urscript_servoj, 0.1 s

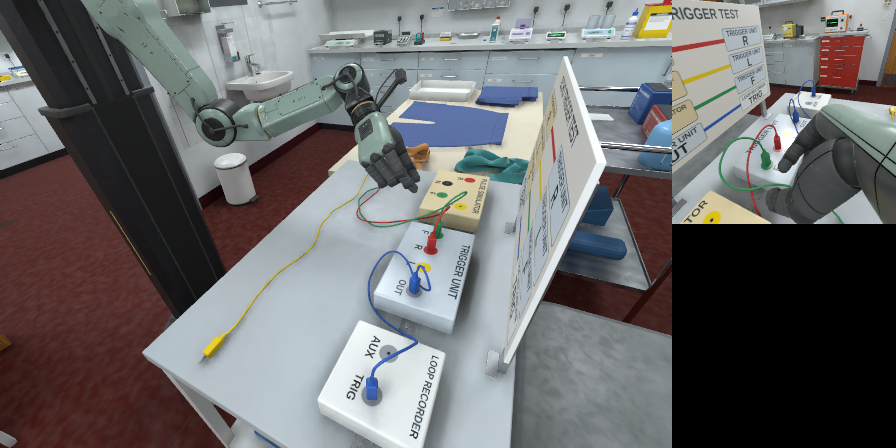R joints -24 21 87 -48 -82 113, 733 105 118, 64 7 -77, 16 -99 4, 12, tips 20 35 149, 21 78 150, 8 53 89, -14 49 80. Torso joints 720. Base. Camera 883 -455 433, -42 69 -59, 88 47 -8
servoj([-0.4113, 0.3646, 1.5204, -0.8295, -1.4311, 1.9731])
rq_move(229)
set_thumb([0.020, 0.035, 0.149])
set_index([0.021, 0.078, 0.150])
set_middle([0.008, 0.053, 0.089])
set_ring([-0.014, 0.049, 0.080])
set_torso([0.720])
set_base([0.000, 0.000, 0.0000])

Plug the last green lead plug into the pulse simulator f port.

servoj([-0.4165, 0.2889, 1.6209, -0.7463, -1.3381, 1.8535])
rq_move(228)
set_thumb([0.019, 0.034, 0.149])
set_index([0.020, 0.078, 0.150])
set_middle([0.008, 0.053, 0.090])
set_ring([-0.014, 0.048, 0.079])
